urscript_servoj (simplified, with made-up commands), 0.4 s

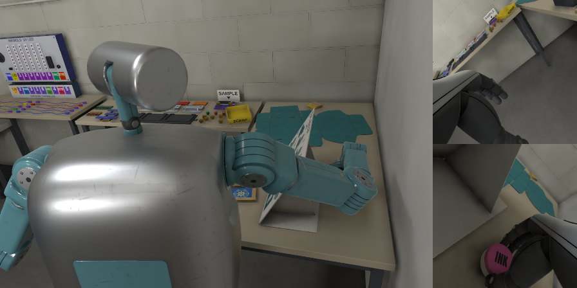R joints 30 52 -19 62 61 -46 -11, 530 -535 31, 1 0 -100, 100 -5 1, 45, tips 15 15 124, 22 76 125, 4 74 125. L joints -4 40 0 137 29 -83 24, 379 291 123, 0 0 -100, -100 9 0, 73, tips 15 -3 125, 21 -91 126, 4 -91 125. Torso joints 345. Base. Camera -540 -271 811, 87 15 -47, 10 -99 -12
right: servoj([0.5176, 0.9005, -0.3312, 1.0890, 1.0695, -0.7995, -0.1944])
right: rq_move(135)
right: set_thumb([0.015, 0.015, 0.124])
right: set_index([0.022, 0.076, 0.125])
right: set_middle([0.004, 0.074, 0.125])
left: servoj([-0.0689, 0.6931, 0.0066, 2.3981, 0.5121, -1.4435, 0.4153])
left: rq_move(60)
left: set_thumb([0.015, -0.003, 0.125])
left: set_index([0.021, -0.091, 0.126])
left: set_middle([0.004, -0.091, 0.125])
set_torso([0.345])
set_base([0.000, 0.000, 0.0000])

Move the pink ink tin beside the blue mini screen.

right: servoj([0.5162, 0.9676, -0.3090, 1.2027, 1.0667, -0.8834, -0.1151])
right: rq_move(175)
right: set_thumb([0.016, 0.031, 0.123])
right: set_index([0.021, 0.065, 0.124])
right: set_middle([0.005, 0.068, 0.124])
left: rq_move(59)
